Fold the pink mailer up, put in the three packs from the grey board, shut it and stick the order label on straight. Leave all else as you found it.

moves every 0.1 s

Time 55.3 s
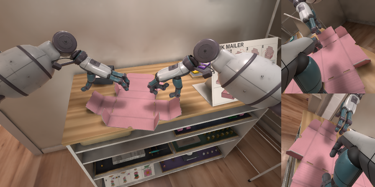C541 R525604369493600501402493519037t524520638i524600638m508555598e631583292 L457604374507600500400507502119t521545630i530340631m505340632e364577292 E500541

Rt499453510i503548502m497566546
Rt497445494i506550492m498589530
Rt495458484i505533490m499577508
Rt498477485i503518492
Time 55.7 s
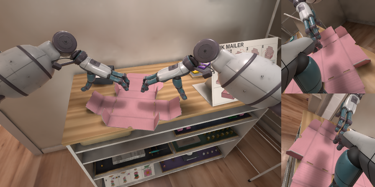C541 R525604369493600501402493519119t520460636i529656633m505646637e632583292 L457604374507600500400507502119t521545630i530340631m505340632e364577292 E500541

Rt501492492m500521493
Rt502497496
hold
hold
hold
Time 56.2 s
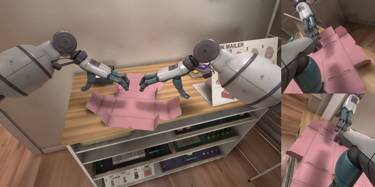C541 R525604369493600501402493519119t522455630i530660631m505660632e632583292 L457605374507600500400507502119t521545630i530340631m505340632e364577292 E500541

R505498489500501498500t500503502i500496504m500497503 L493499491500500501500t500497502i500504503m501502502
R509497478501501496500t500507505i500493507m500493506 L485497482501500503500t500493505i500507506m501505505
R512495471502501496500t500509509i500490509m500490509 L480495476502499504500t500491509i500510509m500509508
R512494471502501496500t499511509i500489509m500489509 L480494475502499504500t500489510i500511510m500510510e478490479
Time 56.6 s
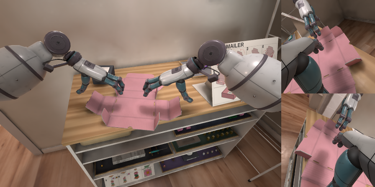C541 R528603362497600503402496520119t522461635i530654637m505654638e636582287 L453603369504600502400504501119t521539635i530346637m506345636e359575287 E500541

R513495472501501496500t500511509i500488509m500489509 L481496476502500503500t500489509i500511510m500511510e479489479
R512496473500500496500t500510506i500488508m500489508 L481497477501500503500t500490507i500512509m500511509
R512496474500500496500i500489508m500489508 L481497477501500503500i500512508m500511508
R512496473501501496500t500504502i500489507m500489507 L481497477501499504500t500496502i500512507m500511507
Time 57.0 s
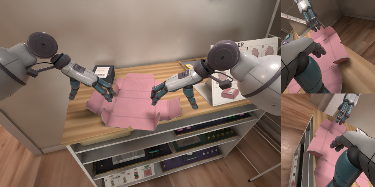C541 R534601350503600504402502521119t522474645i530638649m506639650e643579281 L444602358498600505400498501119t521526645i529362650m506360650e350571277 E500541

R511498473501501496500t500503502i500489506m500489506 L481498476501500504500t500498501i500511506m500511506
R511501474500501496500t500503502i500488504m500489503e515490484 L482500478501500503500t500497501i500511504m500512504
R508508481500500497500t500506503i500489502m500489501 L487507484501500502500t500495503i500511502m500512502
R504514489500500498500t500508505i500490501m500489501 L493514491t500492505i500509501m500511501
